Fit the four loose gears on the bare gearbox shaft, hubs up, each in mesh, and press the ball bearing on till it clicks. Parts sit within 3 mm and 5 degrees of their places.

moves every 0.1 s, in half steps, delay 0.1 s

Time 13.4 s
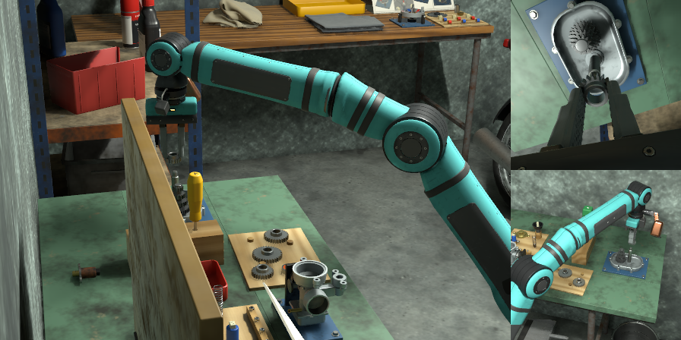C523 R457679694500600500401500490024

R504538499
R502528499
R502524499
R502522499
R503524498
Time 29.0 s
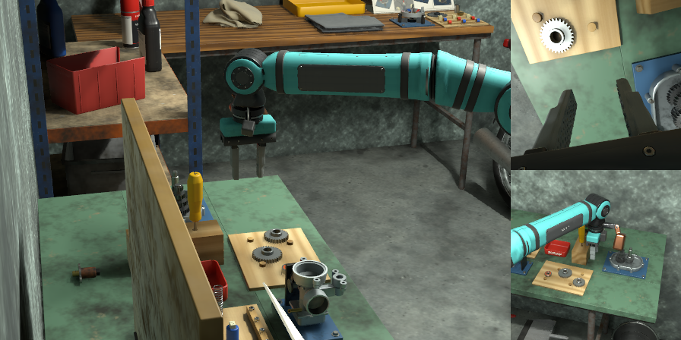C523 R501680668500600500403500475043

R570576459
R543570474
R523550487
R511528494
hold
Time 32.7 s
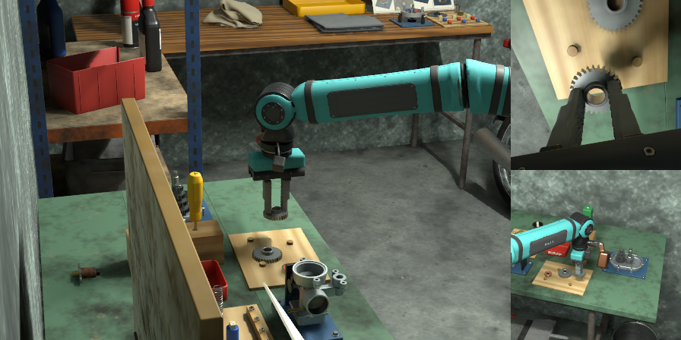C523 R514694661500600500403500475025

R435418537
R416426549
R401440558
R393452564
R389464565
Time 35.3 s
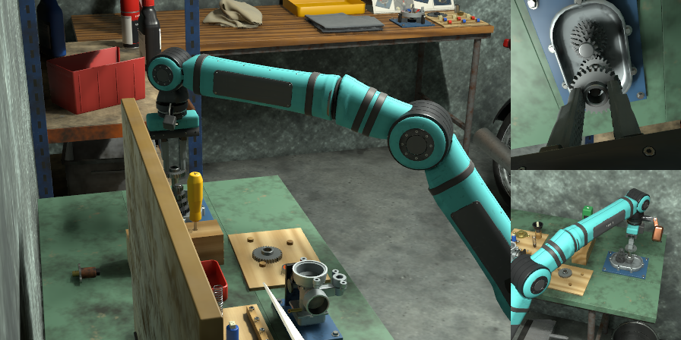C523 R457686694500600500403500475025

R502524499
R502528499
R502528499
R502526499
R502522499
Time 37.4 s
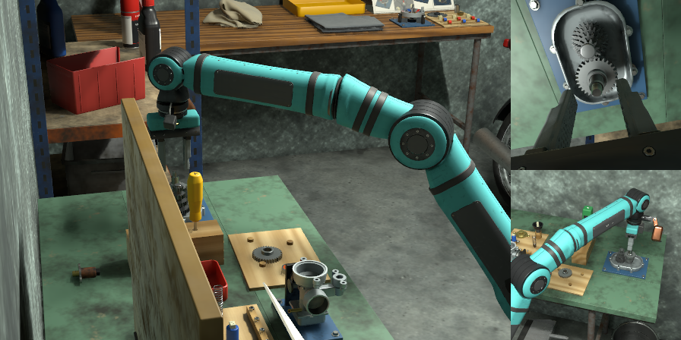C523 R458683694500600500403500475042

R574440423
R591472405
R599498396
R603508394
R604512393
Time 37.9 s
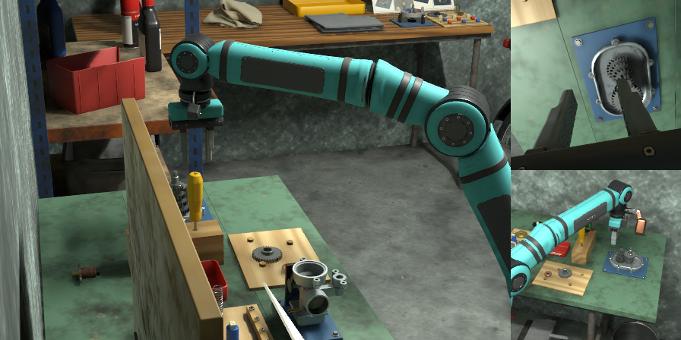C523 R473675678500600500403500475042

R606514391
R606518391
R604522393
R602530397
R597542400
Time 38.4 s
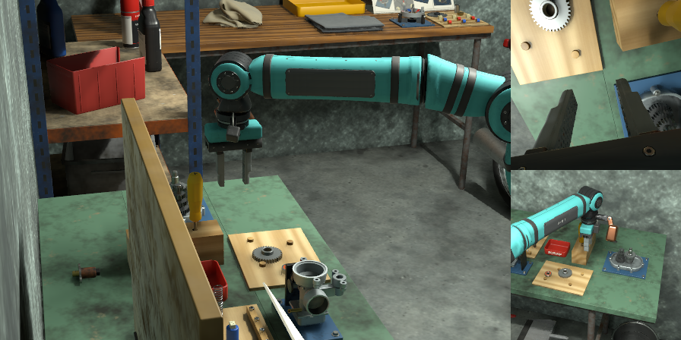C523 R494679656500600500403500475042

R586562412
R572576427
R550576450
R530564470
R513540487
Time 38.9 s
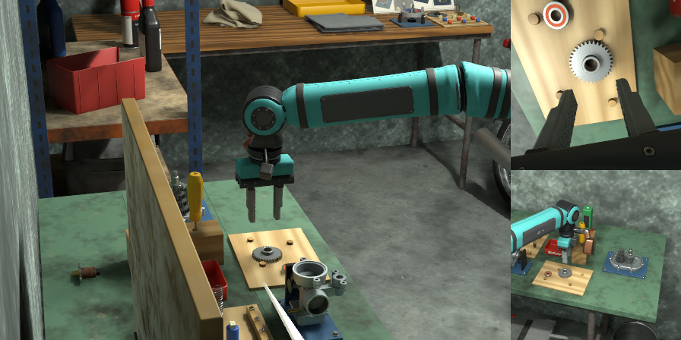C523 R508692641500600500403500475042

hold
hold
hold
hold
R503518498
R503536498
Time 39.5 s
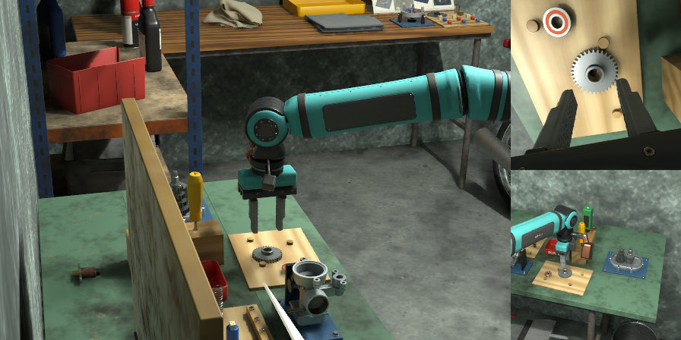C523 R509696640500600500403500475042

R503554498
R503558498
R504550499
R503536500
R503520500
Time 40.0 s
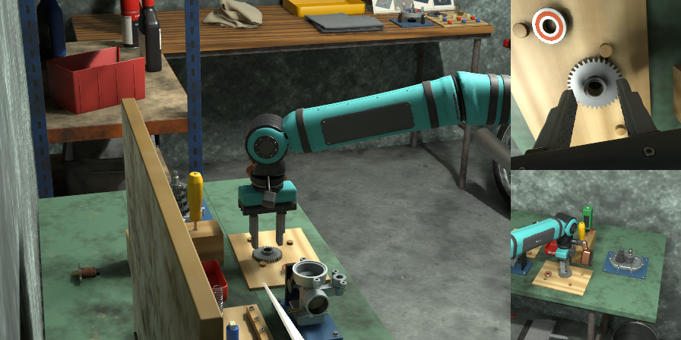C523 R509706640500600500403500475042

R502508499
hold
R502498499501500502460
R502498499500500500460
R502498499500500500460
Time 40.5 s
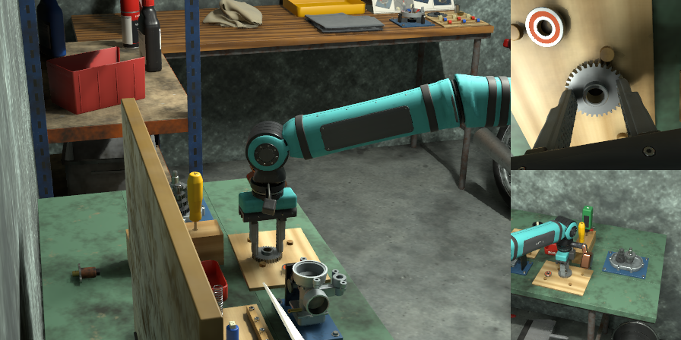C523 R509708640500600500403500475042

R502498499500500500475
R502496499
R502486499
R502472499
R503452500
R503440500
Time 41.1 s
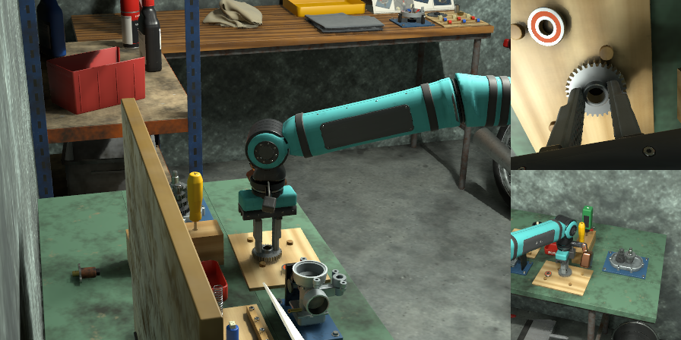C523 R509706640500600500403500475025

R504442499
R502454499
R502470499
R502484499
hold
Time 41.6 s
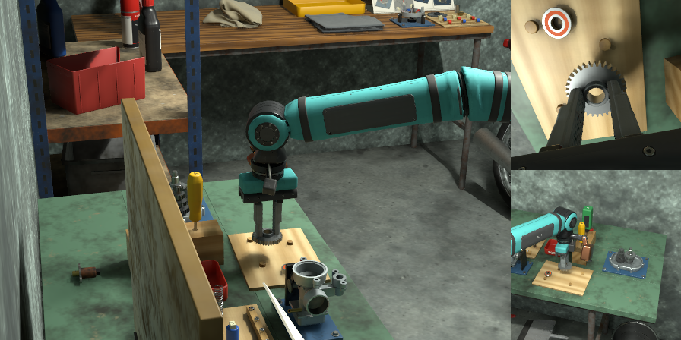C523 R509698640500600500403500475025

hold
hold
R500476500
R495454506
R480426523500498500500
R460412543500496500500
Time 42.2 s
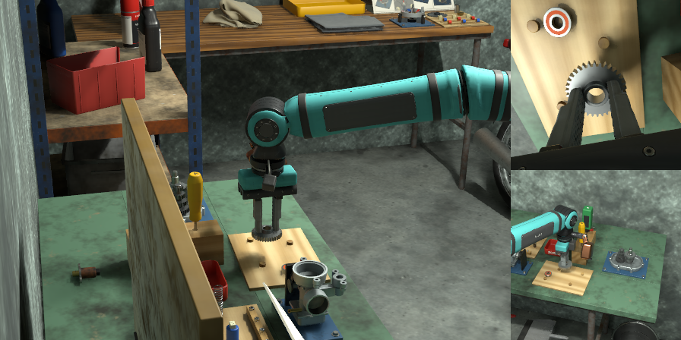C523 R509695640500600500403500475025

R437414566
R422426582500496500500
R412444595500496500500
R407458602500496500500
R402470605501496502500
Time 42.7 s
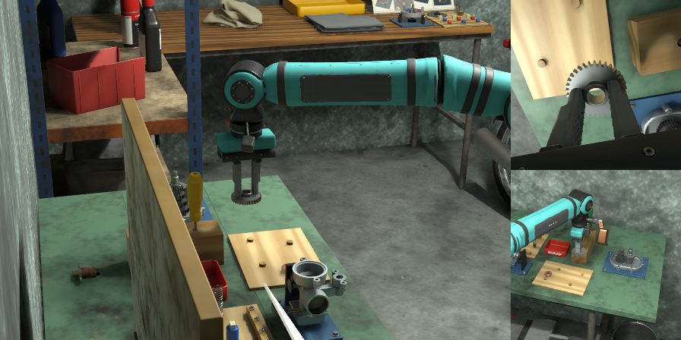C523 R497680653500600500404500472025

R402476605501496502500
R400480607501496502500
R402480605501494502500
R400482607
R403488604500496500500
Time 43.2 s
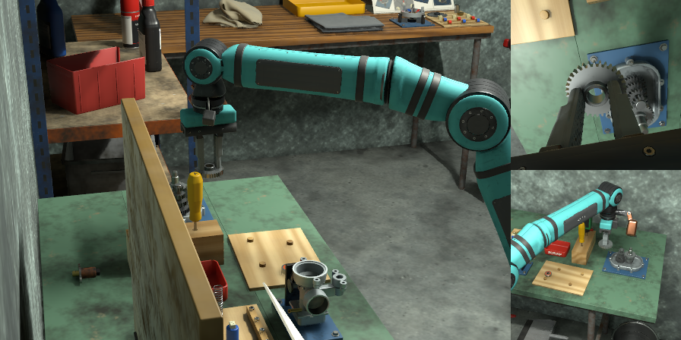C523 R476675674500600500405500469025

R412508595500496500500
R425530580
R450544553
R472546529501498502500
R490530513
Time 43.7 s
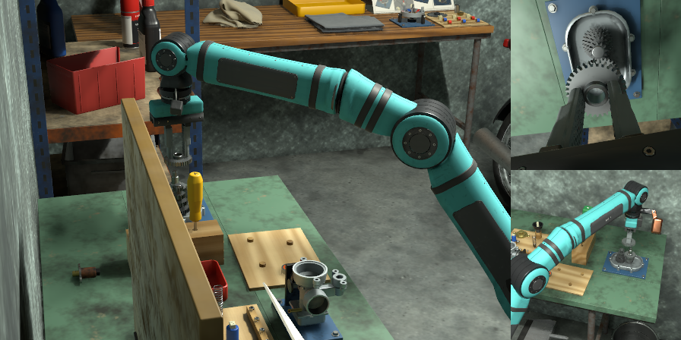C523 R459678693501600500406500467025

hold
R501504502
hold
hold
hold
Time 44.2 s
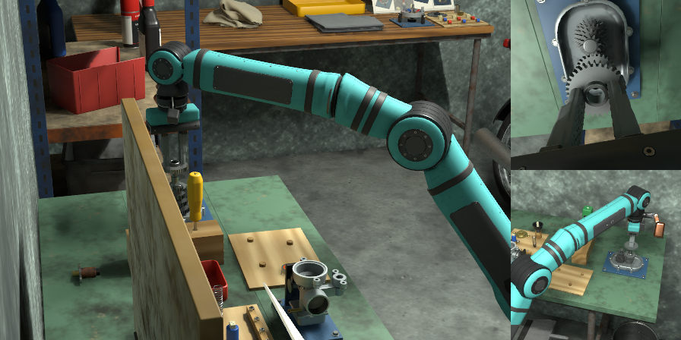C523 R457682695500600500406500466025

R503504498
R503510498
R503516498
R503516498
R502516499
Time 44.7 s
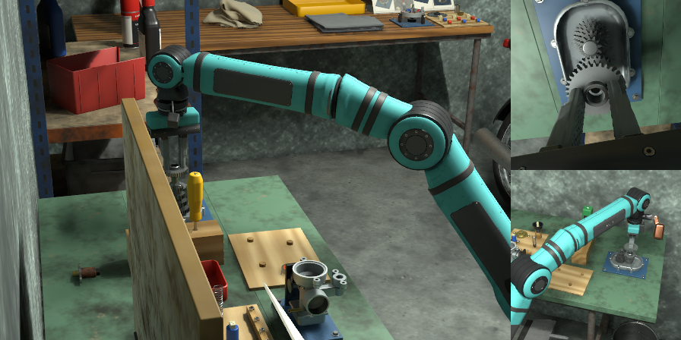C523 R457685694500600500406500466025

R502516499
R502518499
R503516498
R500520497
R502516499
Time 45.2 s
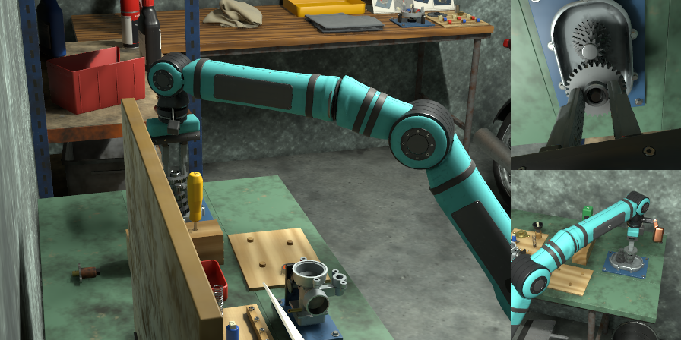C523 R457689695500600500406500466025

hold
hold
hold
hold
R500496497500500500523
hold
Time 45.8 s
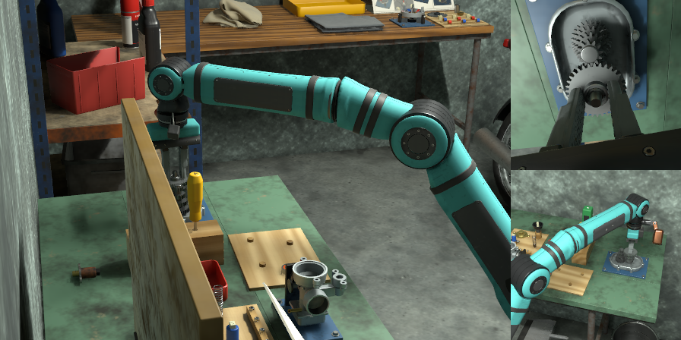C523 R457691695500600500406500466025

hold
hold
R504486499
R504470499
R506442495500508503500
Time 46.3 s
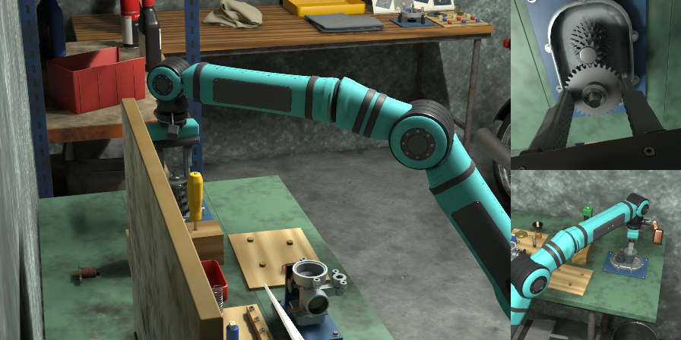C523 R457691694500600500406500466048

R511414489500522503500
R527406472500536500500
R547416449500548500500
R567444426500556500500
R583472408500562500500
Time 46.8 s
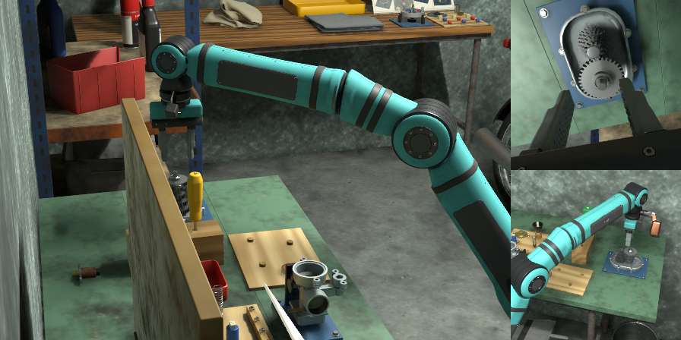C523 R460677691500600500402500482048

R592492399500564500500
R595504397500566500500
R597508396500566500500
R597510396499566498500
R597510396499560498500
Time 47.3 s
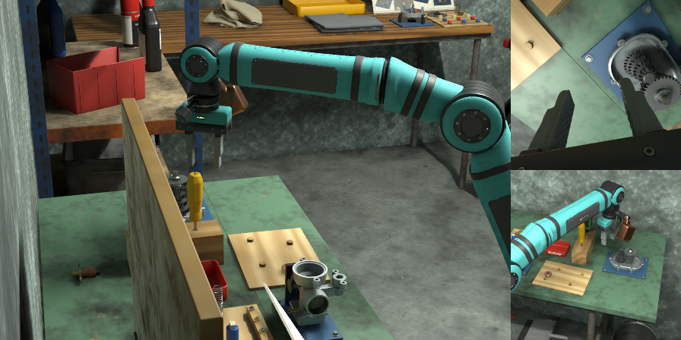C523 R478675672499600500404499527048

R597510396499552498500
R597510396500538500500
R597510396500522500500
R595512394
R595518397
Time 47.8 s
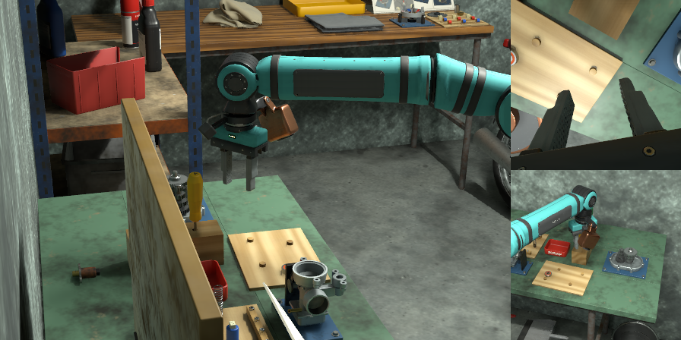C523 R496677651499600501418499557048

R592528399
R590542404
R580560414
R567578429
R548580451
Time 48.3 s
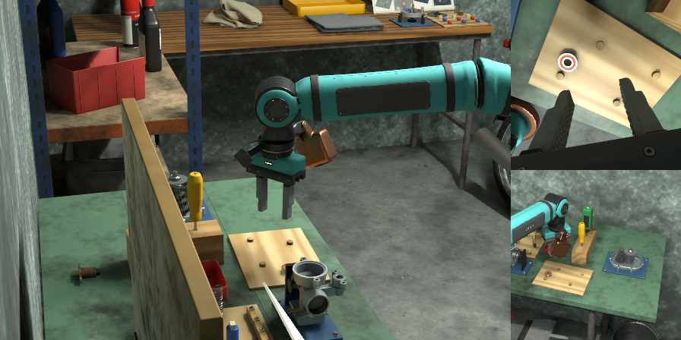C523 R514684631499600501419499558048

R528570471
R515550486
hold
hold
hold
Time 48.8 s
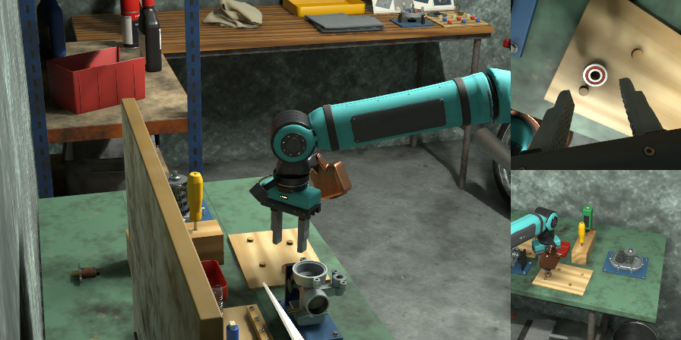C523 R520698625500600501419500558048

hold
R502518499
R502538499
R502554499
R502560499
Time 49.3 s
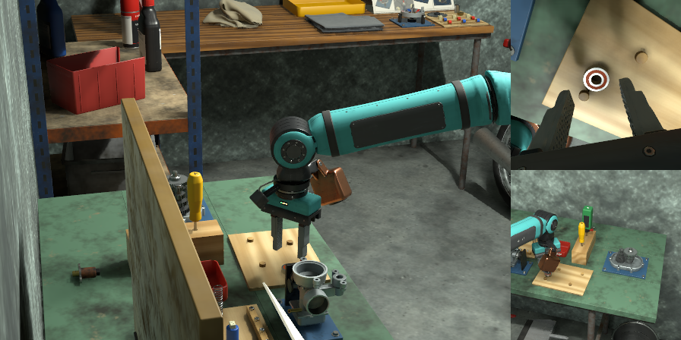C523 R520702624500600500419500558048

R503550500
R503538500
R503520500
hold
hold
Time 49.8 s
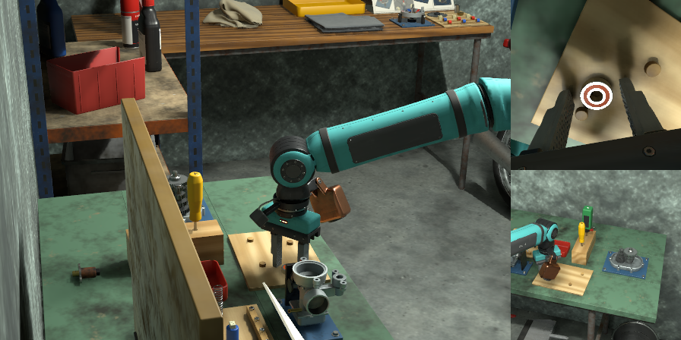C523 R520710624500600500419500558048

R502498499500502500460
R502498499500502500460
R502498499500500500463
hold
R503496500
R503486500
R503472500
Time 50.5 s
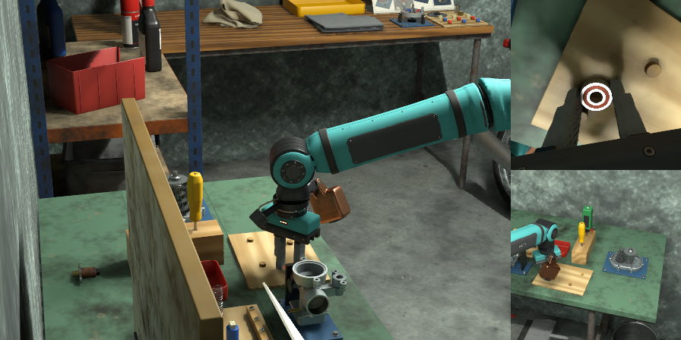C523 R520711624500600500419500558031

R502454499
R500442500
R500444500
R503456500
R502472499
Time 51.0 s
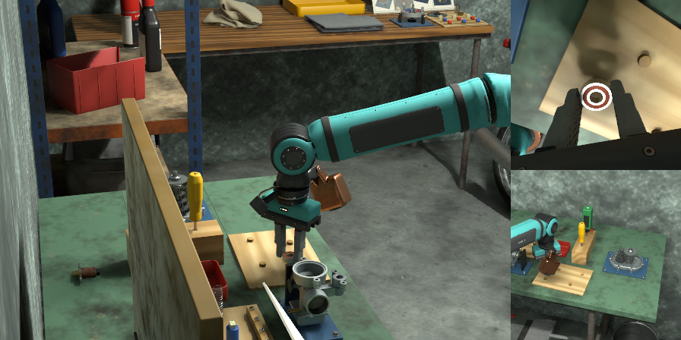C523 R520703624500600500419500558031

hold
hold
R503496500
R503496500
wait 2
R498478501
